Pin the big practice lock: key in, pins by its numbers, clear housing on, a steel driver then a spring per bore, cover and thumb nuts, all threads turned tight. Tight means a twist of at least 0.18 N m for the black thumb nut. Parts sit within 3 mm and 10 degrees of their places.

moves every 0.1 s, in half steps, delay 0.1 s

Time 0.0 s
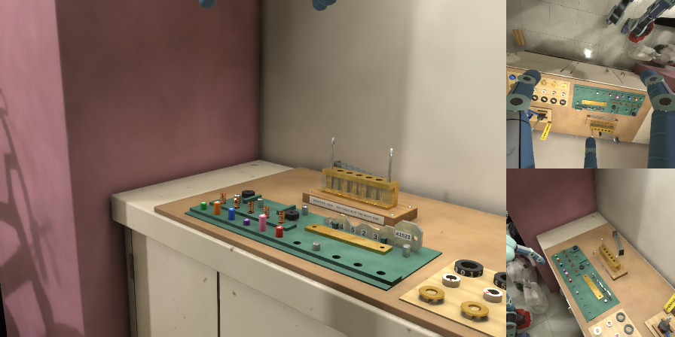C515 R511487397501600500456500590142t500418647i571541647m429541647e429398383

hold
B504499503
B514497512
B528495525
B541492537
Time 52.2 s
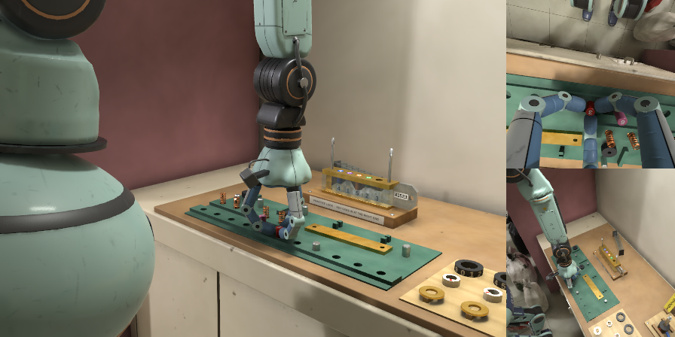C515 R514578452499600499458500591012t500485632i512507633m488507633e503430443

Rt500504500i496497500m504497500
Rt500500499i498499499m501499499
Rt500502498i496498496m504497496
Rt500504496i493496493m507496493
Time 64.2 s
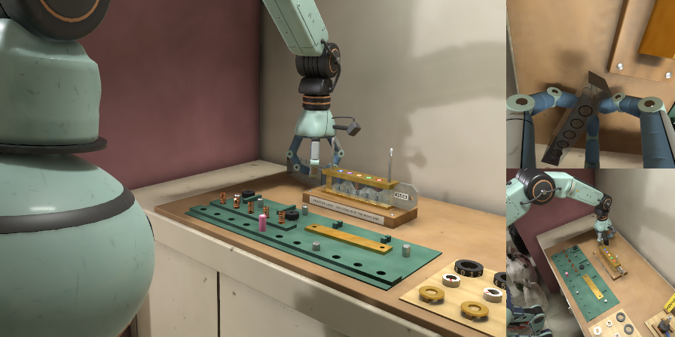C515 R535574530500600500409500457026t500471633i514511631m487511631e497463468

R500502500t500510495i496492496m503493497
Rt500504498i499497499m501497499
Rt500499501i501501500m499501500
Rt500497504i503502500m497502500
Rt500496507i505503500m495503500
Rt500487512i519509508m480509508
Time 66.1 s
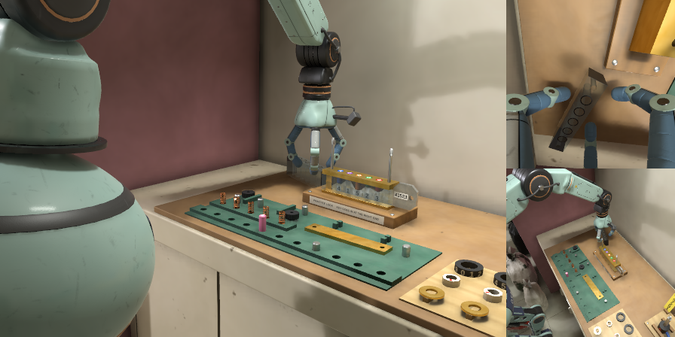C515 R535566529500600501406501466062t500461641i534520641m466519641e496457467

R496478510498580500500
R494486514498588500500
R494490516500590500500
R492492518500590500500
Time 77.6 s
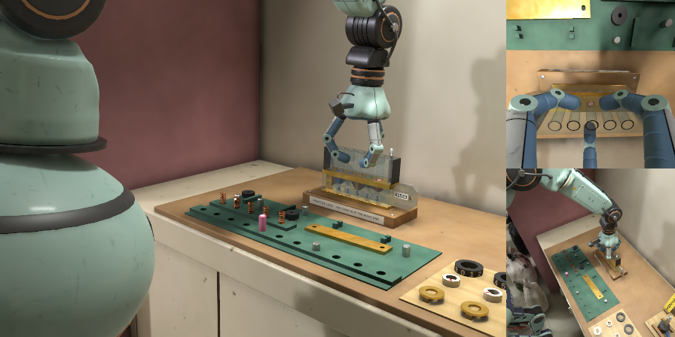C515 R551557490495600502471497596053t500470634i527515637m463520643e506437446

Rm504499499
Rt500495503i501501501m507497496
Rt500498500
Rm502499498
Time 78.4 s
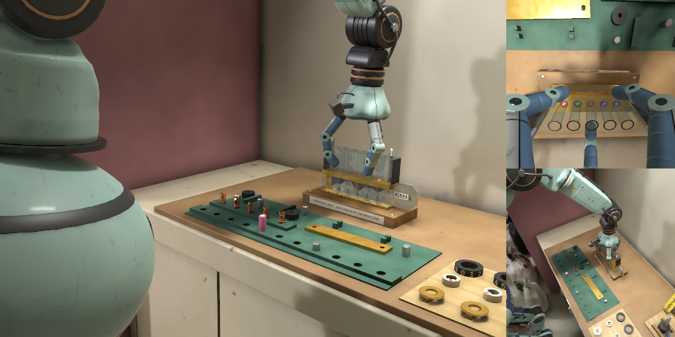C515 R551556490495600502471497596060t500461642i533519641m468519641e506436446

R500448492i491495492m509495492
R494454482i494497497m497502501
R485468464498504500500t500502498
R475486446498506498500t500502499
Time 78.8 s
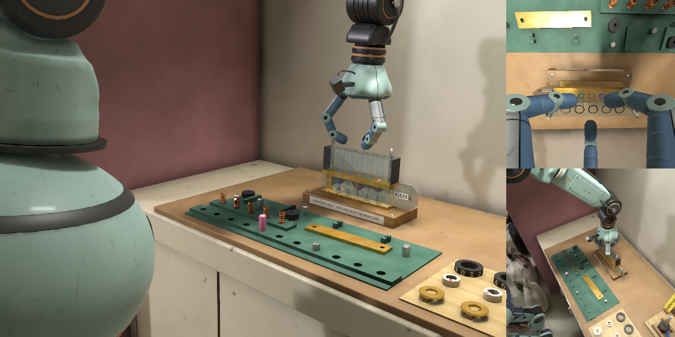C515 R550546486495600502472497596042t500473633i522513633m471517636e503428441

R467510427498508498500t500496502i498499499m501499498
R459528413498510498500t500499501i494496497m511493493
R455542409498510498500t500503499i500499500m508495496
R455550413498510498500t500506497i498498499m501500500
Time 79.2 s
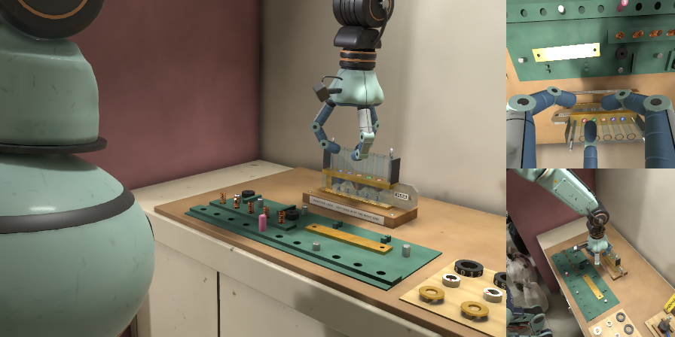C515 R542551468497600501479498598034t500472634i519511631m477513632e500421435

R455554415498512498500t500510496i494497497m503499498
R457556417498512498500t500500499i499500500m502499499
R459558419498510498500t500501499i497498498m508495496
R461560423498508498500t500497502i505503503m500500501
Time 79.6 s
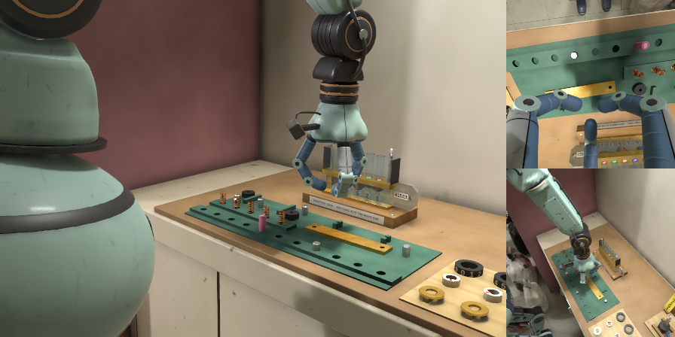C515 R533564450499600501487499599027t500477631i516509630m480511631e504422432

R467550437498506498500
R475538454498504500500
R486520474
hold
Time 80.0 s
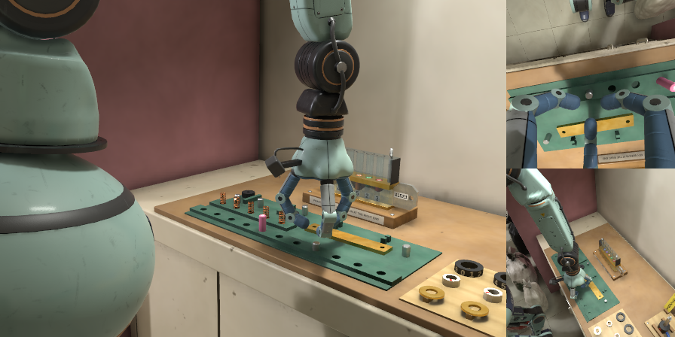C515 R528572440500600500490500600032t500476632i520512633m479512632e508425431

hold
hold
R500510500t500506500i496497500m504498500
R500522500
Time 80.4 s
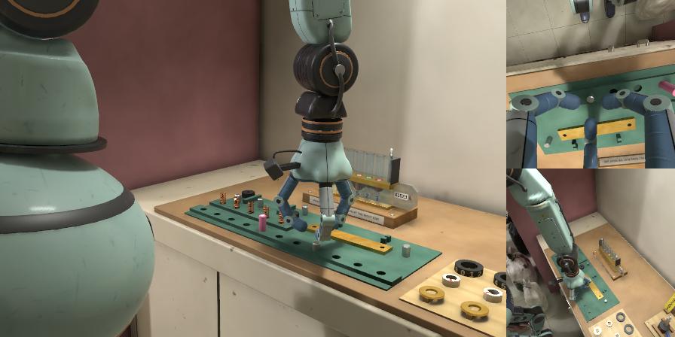C515 R528573439500600500490500600031t500477632i520512633m479512632e509426431

R500528500500502500500i495497500m504498500
R500526500t500503500i495498500m504498500
R500518500t500503500i495498500m504498500
R500512500t500503500i495498500m504498500
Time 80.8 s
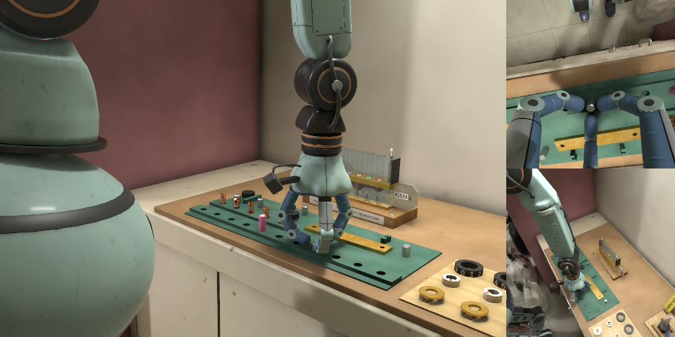C515 R528578439500600500491500600018t500483633i514508633m484509632e512431433

Rt500504500i495497500m504497500
R500502500t500504500i496497500m504497500
Rt500504500i495497500m504497500
Rt500499500i500500499m504498500
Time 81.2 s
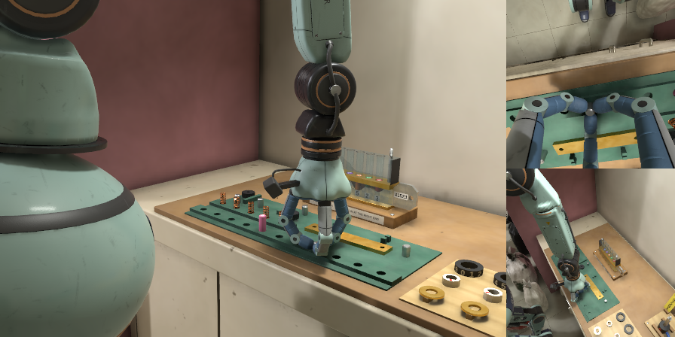C515 R528579439500600500491500600009t500487633i510506633m488507633e512432433

Rt500501499i497498498m502499499
Rt500504497i494496495m504498496
R500498500t500505497m504497496
R500478502
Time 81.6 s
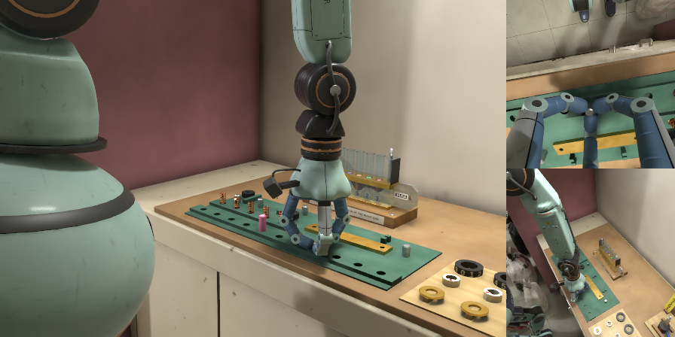C515 R528579439500600500491500600008t500487632i509505632m489506632e512431433

R502454506500498500500
R508434522500490500500
R513424542500480500500m505497496
R519426562500472500500
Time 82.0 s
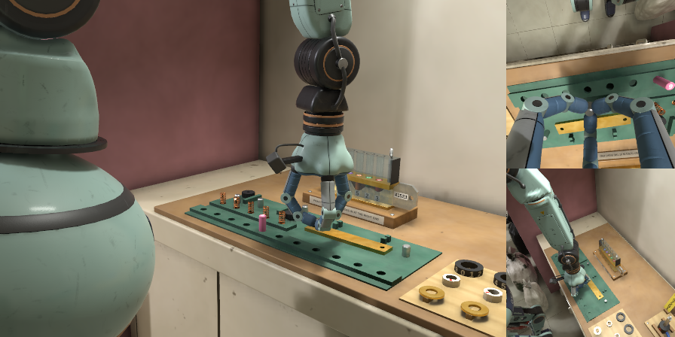C515 R529568443500600500486500599008t500487632i509505632m489506632e507424431

R523432578500468500500t500505497i494496495m506497496
R527444588500468500500i493495495
R528452594500468500500m506496496
R530460599502466500500
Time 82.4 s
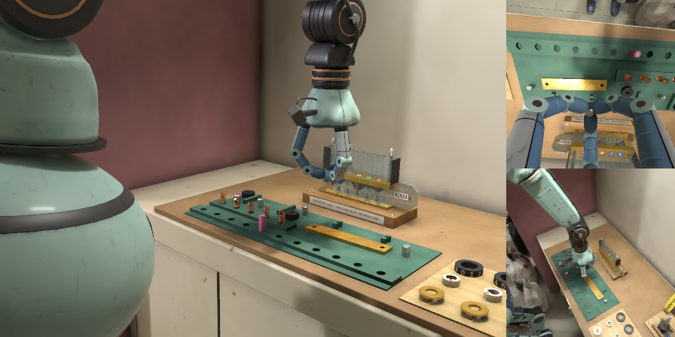C515 R534554460501600500463501593007t500487632i509505632m490506632e498418433

R530464601502466500500
R530472603500468500500
R530478603500468500500
R530486601502468500500
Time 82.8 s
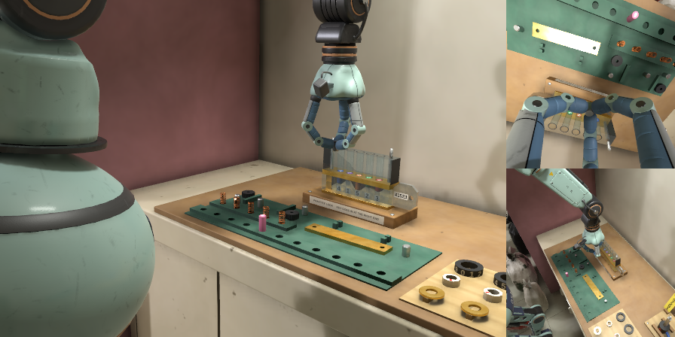C515 R541546485500600499439501579007t500487632i509505632m490506632e497423442

R529496590502472500500
R521508566502484500500
R511516540502494500500
R504512518
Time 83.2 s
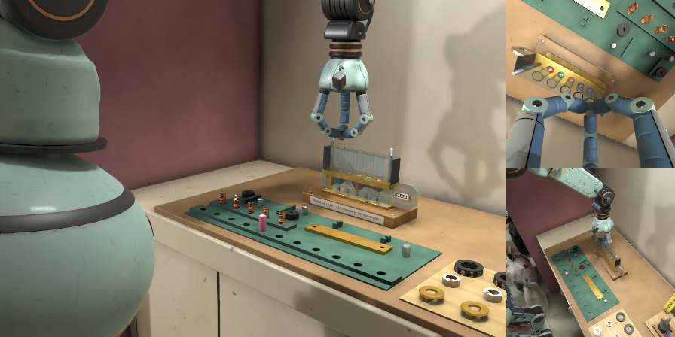C515 R545546499500600500429500570007t500487632i509505632m490506632e498430448

hold
hold
hold
hold
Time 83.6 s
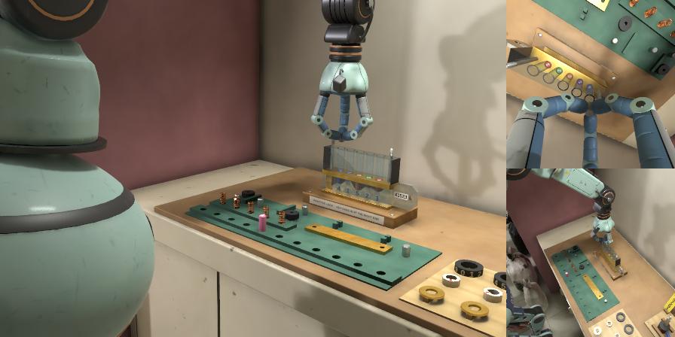C515 R545547500500600500429500570007t500487632i509505632m490506632e499432449

R502508498500502500500
R502514498
R500516500
R500512500
R500510500t500506496
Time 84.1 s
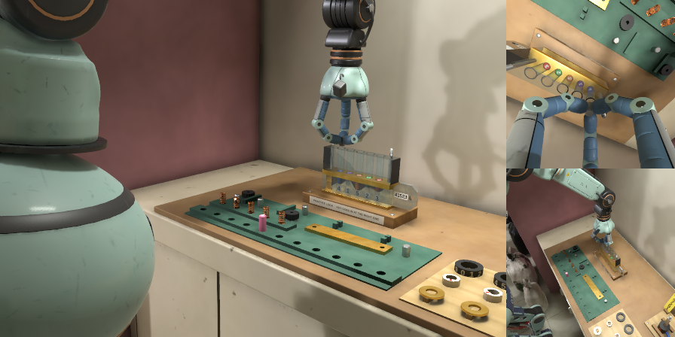C515 R545550500500600500429500571007t500487632i509505632m490506632e500434450

R500510500
hold
R500502500
hold
